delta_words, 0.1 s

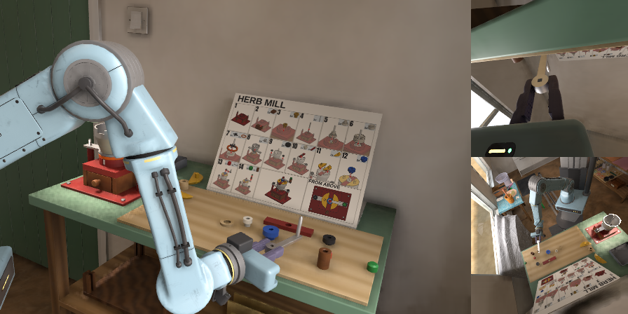R 85 374 640, 71 1 70, -70 -4 71, 23. Base. Camera 429, 2 30 95, 100 -7 0

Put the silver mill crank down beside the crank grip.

R right 4 down 18 away 3 tipnear 1 tipright 2 close 23 B500500500
